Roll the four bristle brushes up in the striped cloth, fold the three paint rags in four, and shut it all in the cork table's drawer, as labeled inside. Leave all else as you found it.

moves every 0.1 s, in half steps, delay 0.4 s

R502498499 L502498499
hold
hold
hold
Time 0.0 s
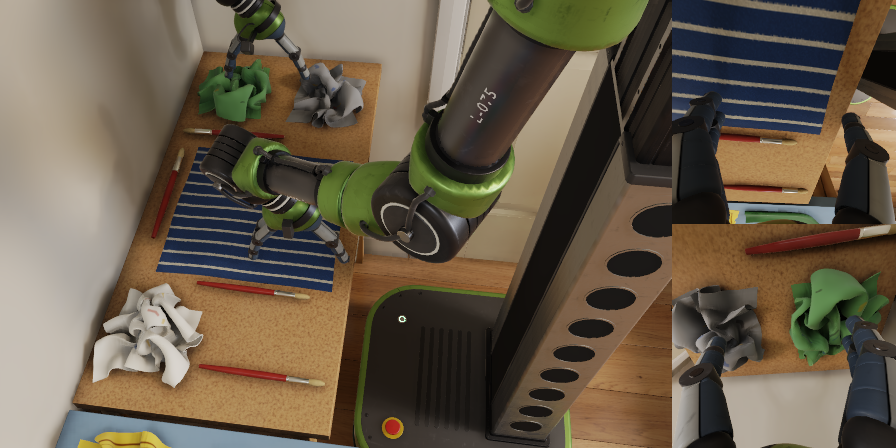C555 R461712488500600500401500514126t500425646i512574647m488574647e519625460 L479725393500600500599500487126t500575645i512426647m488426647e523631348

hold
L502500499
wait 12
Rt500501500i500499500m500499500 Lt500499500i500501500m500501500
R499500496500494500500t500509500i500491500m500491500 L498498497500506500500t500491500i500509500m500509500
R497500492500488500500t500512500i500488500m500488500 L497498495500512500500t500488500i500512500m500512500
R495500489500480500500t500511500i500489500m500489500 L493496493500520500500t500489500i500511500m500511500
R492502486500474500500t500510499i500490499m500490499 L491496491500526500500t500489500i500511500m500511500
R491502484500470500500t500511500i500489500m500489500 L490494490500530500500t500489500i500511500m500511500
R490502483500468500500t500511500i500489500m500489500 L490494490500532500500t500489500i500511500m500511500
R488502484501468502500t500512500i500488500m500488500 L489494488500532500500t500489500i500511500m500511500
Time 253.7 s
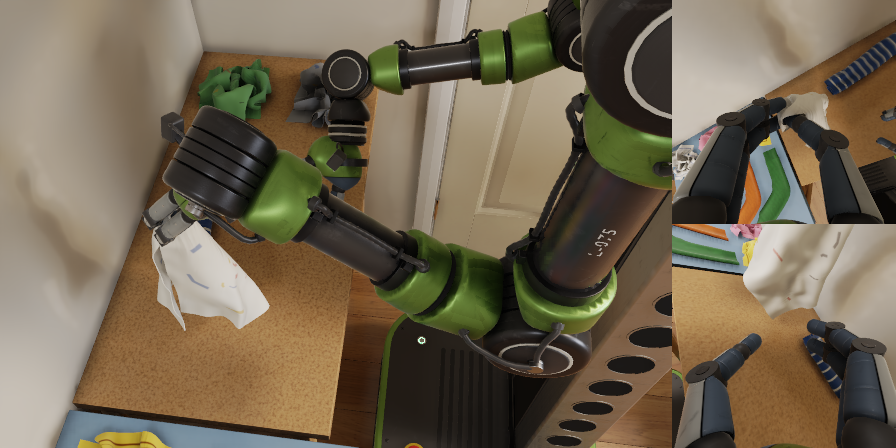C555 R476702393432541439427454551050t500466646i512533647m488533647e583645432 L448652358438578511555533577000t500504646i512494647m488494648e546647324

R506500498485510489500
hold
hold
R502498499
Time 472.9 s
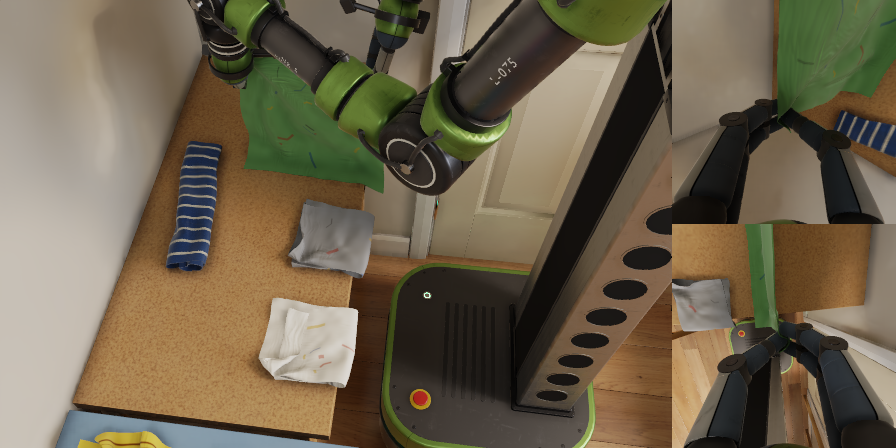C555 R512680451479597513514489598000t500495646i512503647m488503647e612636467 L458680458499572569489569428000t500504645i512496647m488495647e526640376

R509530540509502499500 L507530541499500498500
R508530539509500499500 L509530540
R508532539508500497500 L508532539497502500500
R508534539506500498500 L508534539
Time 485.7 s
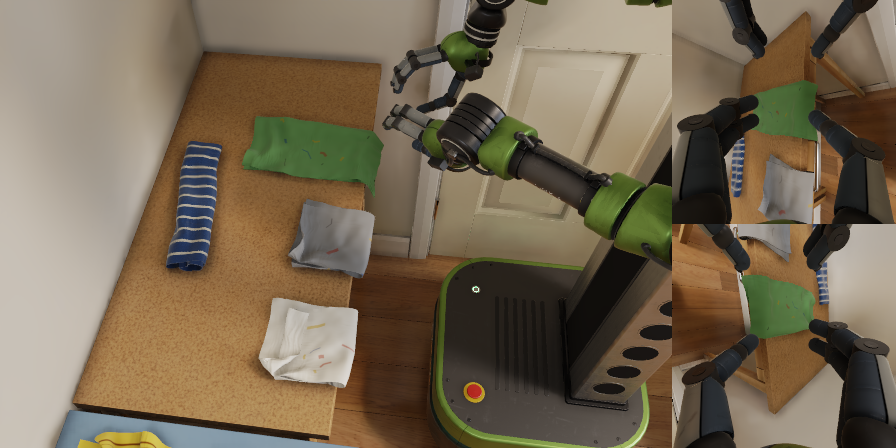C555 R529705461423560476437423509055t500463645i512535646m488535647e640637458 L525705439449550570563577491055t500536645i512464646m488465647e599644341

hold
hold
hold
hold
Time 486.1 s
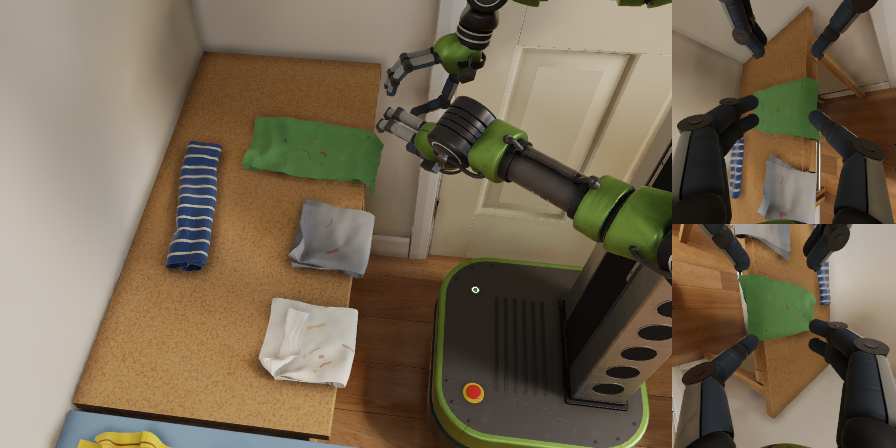C555 R526706460424561476436423509055t500463645i512535646m488535647e640637458 L522706438449551570564576491055t500536645i512464646m488465647e599644341

hold
R499512498 L499512498
R500528500 L500528500
R499548498501500502500 L499548498501500502500
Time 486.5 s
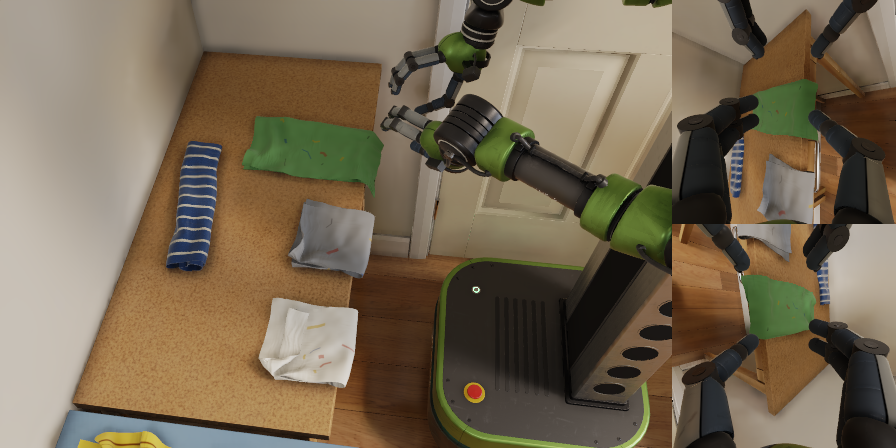C555 R527705461424560476437423509055t500463645i512535646m488535647e640637458 L524706439449551570563577491055t500536645i512464646m488465647e599644341

R496564501500500503500 L497564500500500503500
R494576499500500503500 L494576499
R494580499500500503500 L494580499500500503500
R494582499 L496582498
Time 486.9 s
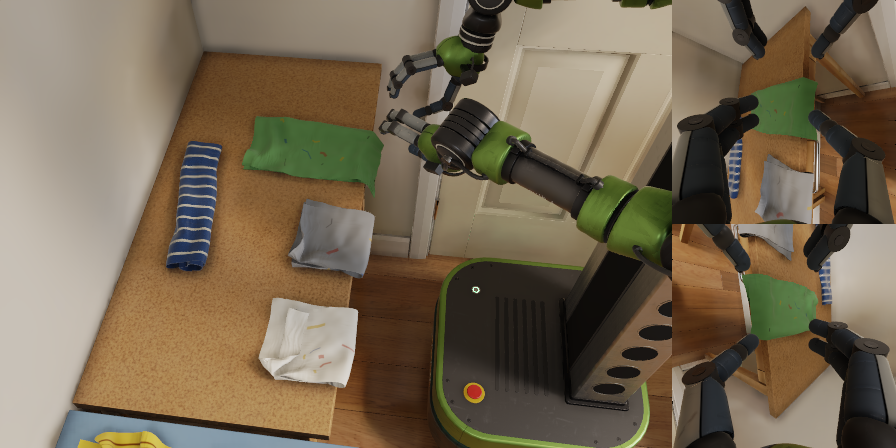C555 R527708460424560476437423509055t500463645i512535646m488535647e640637458 L523708439449551570564577491055t500536645i512464646m488465647e599644341

R494578499501500502500 L496578498501500504500
R497568500501500502500 L496568498
R497554500 L498554497
R500534500 L499534498
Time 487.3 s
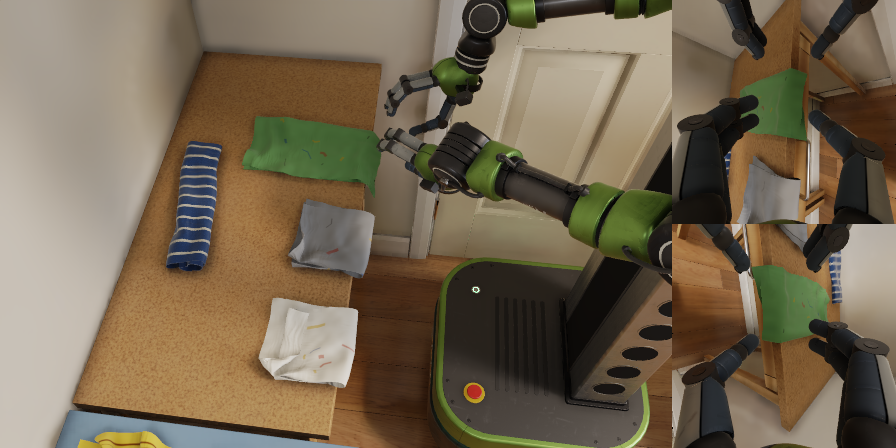C555 R526720460423559476438422509055t500463645i512535646m488535647e636639459 L523720438448550570562578491055t500536645i512464646m488465647e596645344

hold
hold
hold
hold
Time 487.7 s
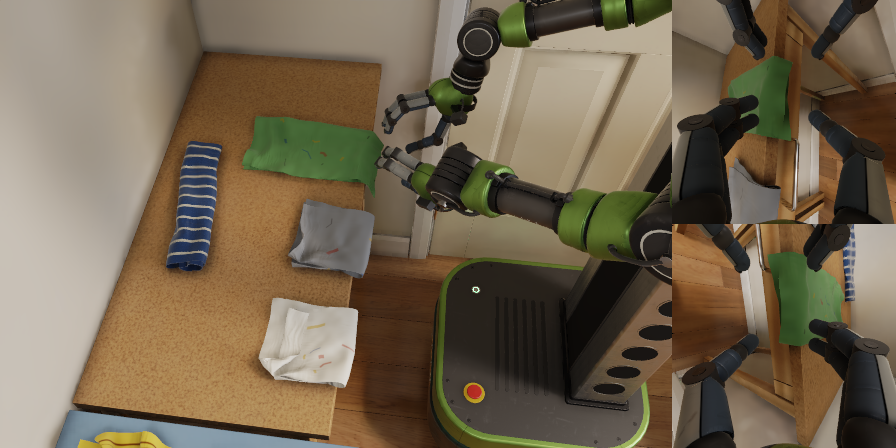C555 R525731460422558476439422509055t500463645i512535646m488535647e631641460 L522731438447549570561579491055t500536645i512464646m488465647e593646348

R484508502501500504500t500496500i500505500m500505500 L484506502501500504500t500504500i500496500m500496500
R466516504501500509500t500495500i500506500m500506500 L466514504501500509500t500506500i500495500m500494500
R450522506502500513500 L450522506502500513500
R444522508503500515500 L444524508502500513500
R447518508502500513500 L445518509502500513500
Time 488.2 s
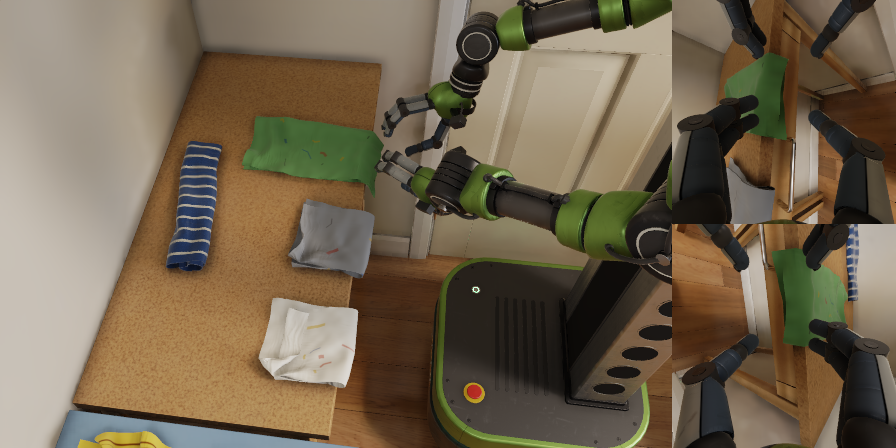C555 R525732460422558476439422509055t500463645i512535646m488535647e630641460 L522732438447549570561579491055t500536645i512464646m488465647e592646349

R451512508503500510500 L451512508
R457506506 L456506504
R462502505 L461502503500498503500
R465498505 L465500503
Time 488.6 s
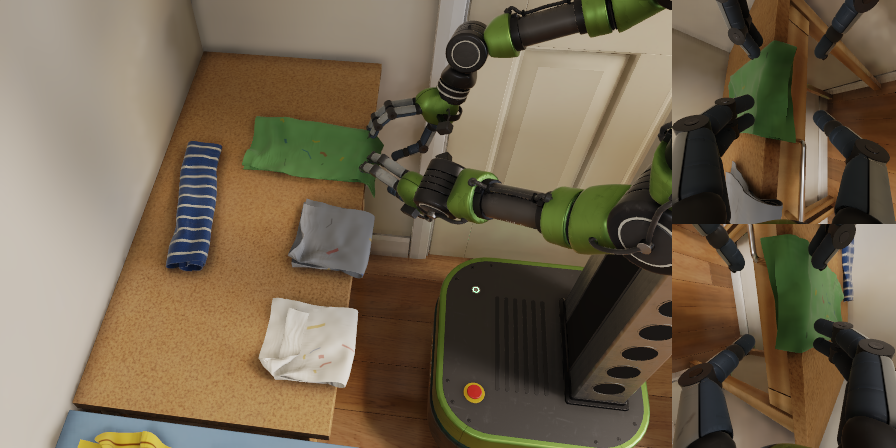C555 R517735461418553477444417508065t500459645i512540646m488541647e624643462 L514736439445544571556583492065t500542645i512460646m488459647e588647353

R471498504 L471498504
R480498502 L480498502
hold
hold
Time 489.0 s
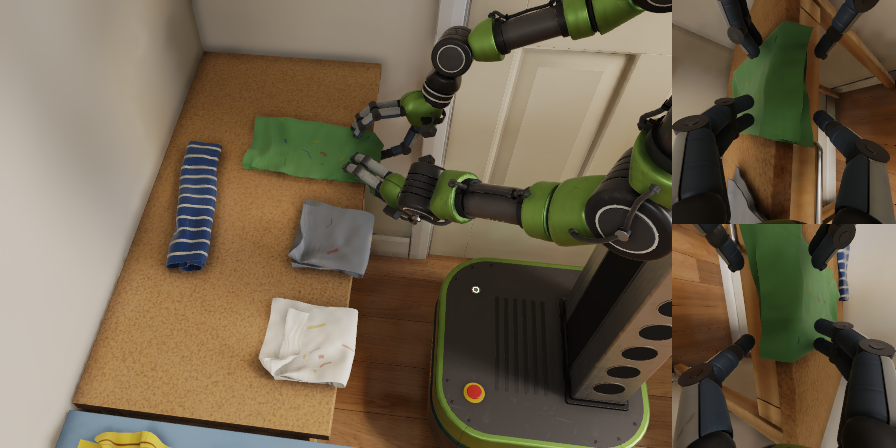C555 R510737462417550477447415507065t500459645i512541646m488541647e618645463 L506737440443542570553585492065t500542645i512460646m488459647e583647358

hold
hold
hold
L503500500
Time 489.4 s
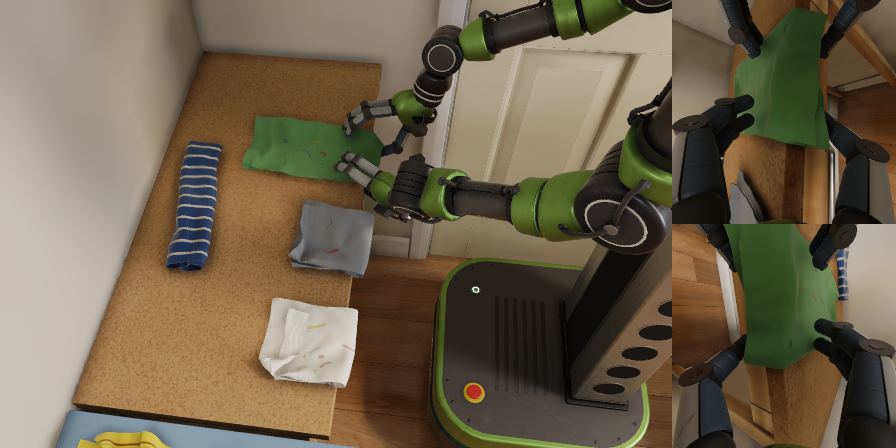C555 R507737463417550477447415507065t500459645i512541646m488541647e614646464 L503737441442542570553585493066t500542645i512460646m488459647e580647360

L504500499
R503498500
hold
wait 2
R504496499t500504500i500496500m500496500 L504496499t500496500i500504500m500504500
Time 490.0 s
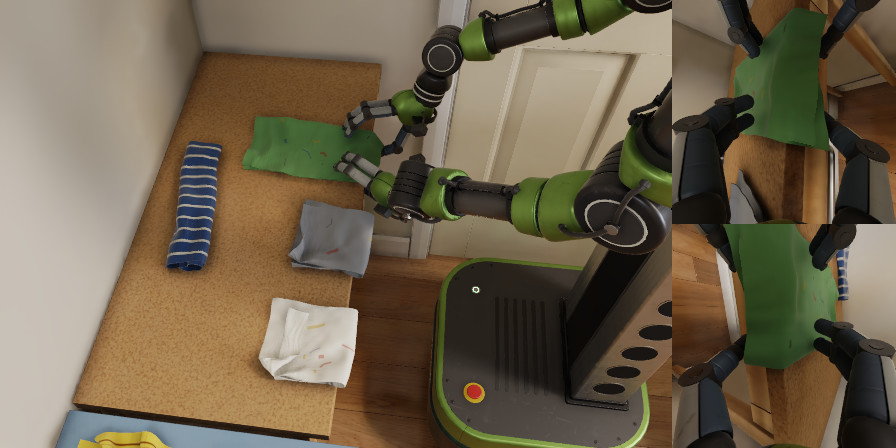C555 R507737463417550477447415507065t500459645i512541646m488541647e614646464 L503737441442542570553585492066t500542645i512460646m488459647e580647360

R506492498t500505500i500495500m500495500 L506492498t500495500i500505501m500505500
R510488497t500505500i500495500m500495500 L510488497t500495500
R513486498t500505500i500495500m500495500 L513486498t500495500i500505500m500505500
R518486497t500505500i500495500m500495500 L516486498t500495500i500505500m500505500
R518486497t500505500i500495500m500495500 L518486497t500495500i500505500m500505500
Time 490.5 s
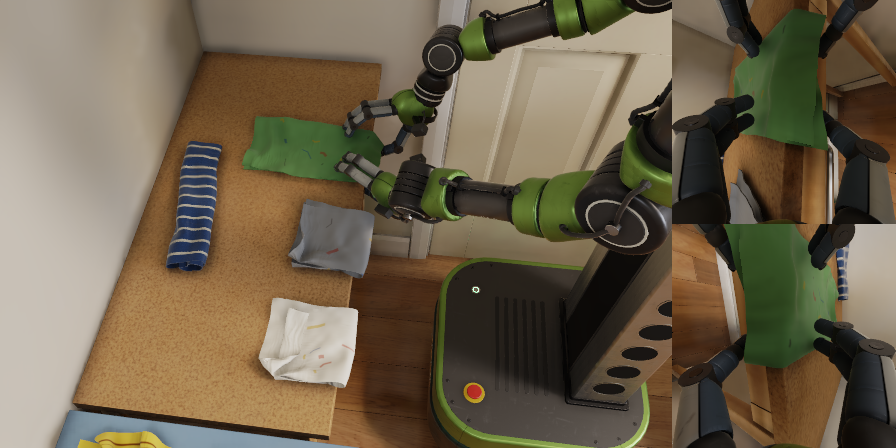C555 R507736463417550477447415507062t500460645i512539646m488539647e615645464 L504737441442542570553585492063t500540645i512461646m488460647e581647359

R518486497t500505500i500495500m500495500 L519486496t500495500i500505500m500505500
R518486497t500505500i500495500m500495500 L519486496t500495500i500505500m500505500
R518486497t500499500i500495500m500495500 L518484497t500495500i500505500m500505500
R518484497498500501500i500495500m500495500 L518484497t500495500i500505500m500506500
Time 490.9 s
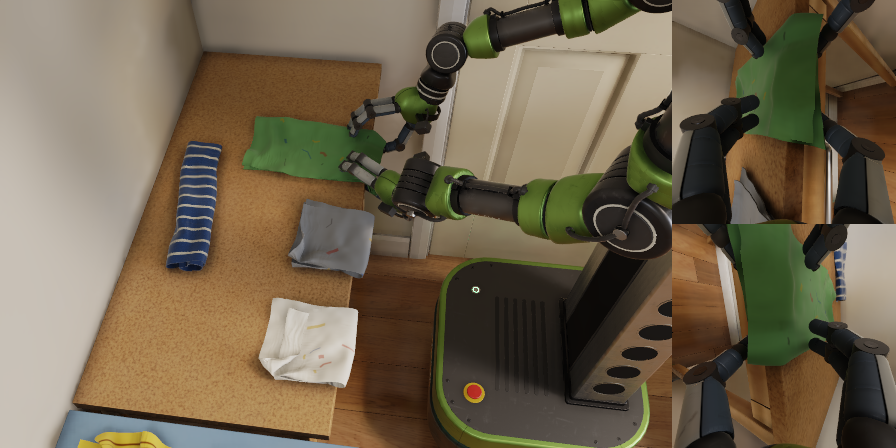C555 R509735463417550477447416507052t500465645i512534646m488534647e617645463 L505735441442542570553585492052t500535645i512466647m488465647e583647358

R515486497i500495500m500495500 L516486498t500495500i500505500m500506500
R513486498i500495500m500495500 L512486499t500495500i500505500m500506500
R509486499i500495500m500495500 L509486499t500495500i500505500m500506500
R504486499i500495500m500495500 L506486498t500495500i500505500m500506500
